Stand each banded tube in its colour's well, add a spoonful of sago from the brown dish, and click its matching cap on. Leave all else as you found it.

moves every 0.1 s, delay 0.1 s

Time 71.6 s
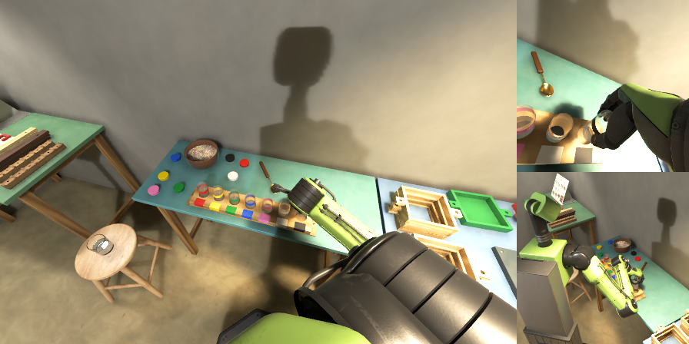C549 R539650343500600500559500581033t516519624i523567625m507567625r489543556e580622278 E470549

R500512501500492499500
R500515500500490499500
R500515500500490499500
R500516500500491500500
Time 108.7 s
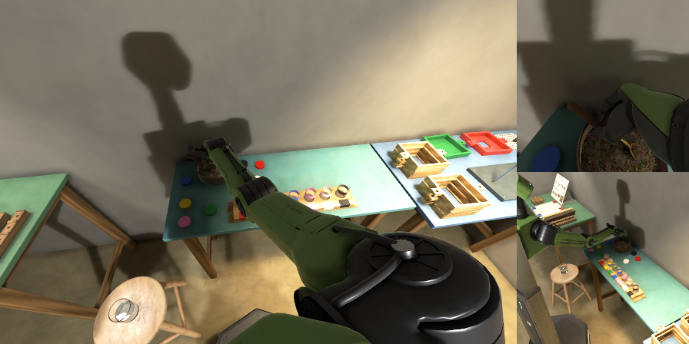C549 R437658406458590503496495600011t515533624i524559625m507558626r490537559e498603318 E470549

R499486503500505506500
R501487504501506507500
R503487504501506508500
R502488503500506507500
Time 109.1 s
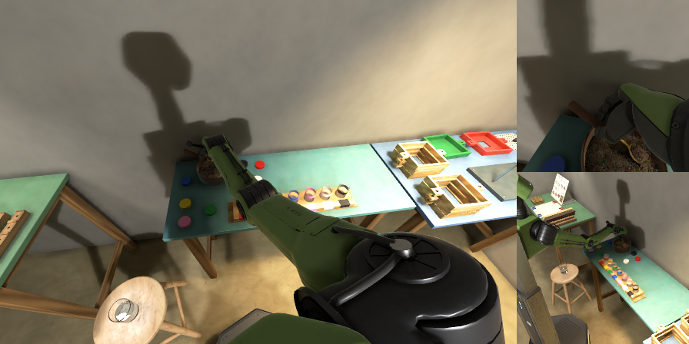C549 R437652407451587507503494600011t515533624i524559625m507558626r490537559e499606316 E470549

R499491501500502502500
R495495497500497497500
R492497495500494494500
R492500493500493493500
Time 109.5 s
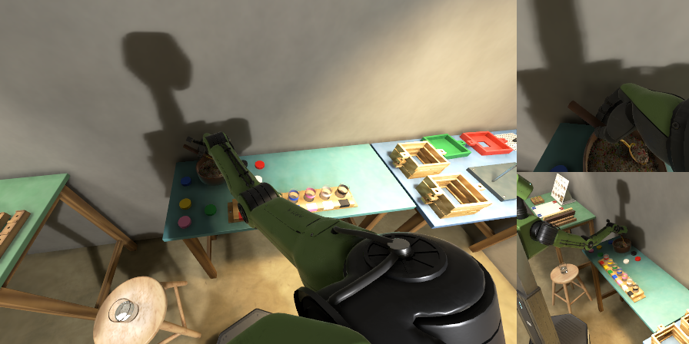C549 R436649407449585507505494600011t515533624i524559625m507558626r490537559e499606316 E470549

R492501492500491491500
R492502489500488489500
R492502487501486488500
R492504484501485488500
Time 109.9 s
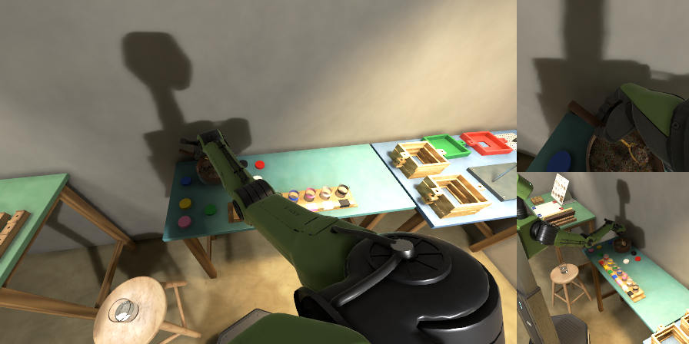C549 R433649404459591501490494599011t515533624i524559625m507558626r490537559e496603317 E470549

R494504483502484488500
R496504482503484488500
R498505482503483488500
R499506482504483489500
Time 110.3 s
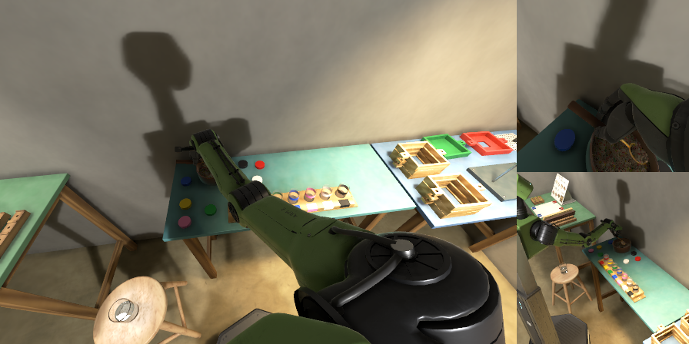C549 R432652397477597497467495594011t515533624i524559625m507558626r490537559e494604315 E470549

R501505483504485490500
R502504485503487492500
R502502491502492495500
hold
